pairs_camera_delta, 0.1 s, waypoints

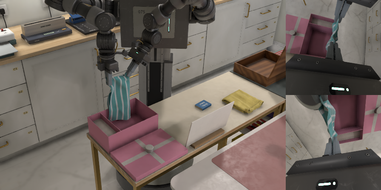R -156 -58 1589, 1 85 53, 59 43 -68, 3. L -69 -100 1638, -53 84 6, -60 -43 68, 2. Base. Camera 1053, -1 -84 -54

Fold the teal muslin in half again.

R: position x=+4 y=+10 z=+1 grip=+2 | L: position x=+7 y=+15 z=-1 rotation rx=+0.0 ry=+0.0 rz=-0.1 grip=+3 | base forward=+0 left=+0 turn_left=+0.0
